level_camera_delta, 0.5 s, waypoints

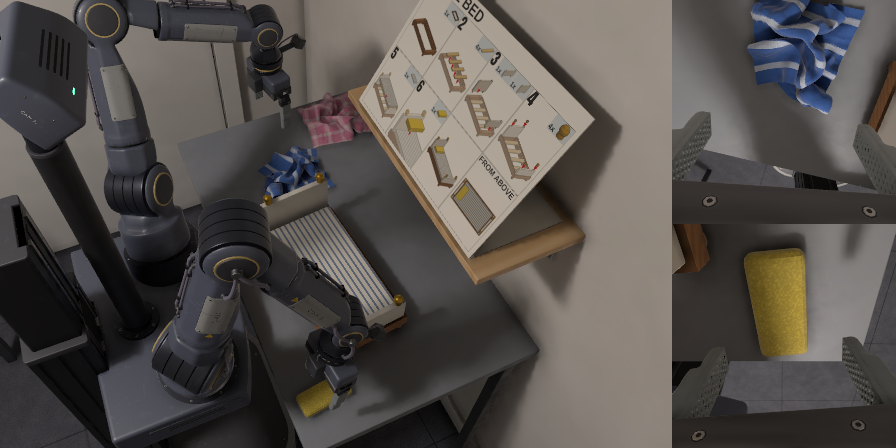R -15 1178 478, -18 98 -10, 50 0 -86, 87. L -140 1017 1080, 0 100 0, 58 0 -81, 108. Base. Camera 2019, 1 81 59, 100 -1 0

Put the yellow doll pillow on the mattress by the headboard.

R500518502510500490491 L500500500 B500500500
